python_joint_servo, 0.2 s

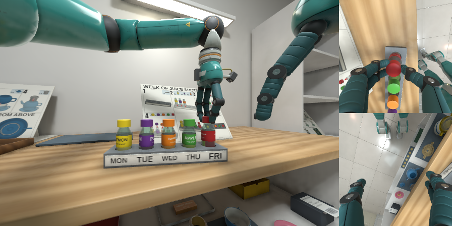R joints 127 42 -67 111 108 -96 10, 371 14 130, 0 0 -100, 0 100 0, 126, tips 0 -75 146, 12 74 147, -12 74 147. L joints -41 140 82 104 -68 85 -72, 462 215 113, 2 2 -100, -60 -80 -3, 22, tips 0 17 145, 12 -21 146, -12 -22 146. Torso joints 388. Base. Head 46 0. Camera 159 65 125, 70 72 0, 72 -70 0
right.servo_j([2.208, 0.730, -1.168, 1.942, 1.892, -1.676, 0.169])
right.gripper.move(0.126)
right.move_thumb(0.000, -0.075, 0.146)
right.move_index(0.012, 0.074, 0.147)
right.move_middle(-0.012, 0.074, 0.147)
left.servo_j([-0.721, 2.452, 1.424, 1.818, -1.178, 1.491, -1.250])
left.gripper.move(0.022)
left.move_thumb(0.000, 0.017, 0.145)
left.move_index(0.012, -0.021, 0.146)
left.move_middle(-0.012, -0.022, 0.146)
torso.move(0.388)
base.move(0.000, 0.000, 0.000)
head.move(0.799, 0.000)

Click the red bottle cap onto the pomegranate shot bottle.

left.servo_j([-0.728, 2.452, 1.416, 1.826, -1.186, 1.476, -1.247])
left.gripper.move(0.011)
left.move_thumb(0.000, 0.018, 0.145)
left.move_index(0.012, -0.020, 0.146)
left.move_middle(-0.012, -0.021, 0.146)
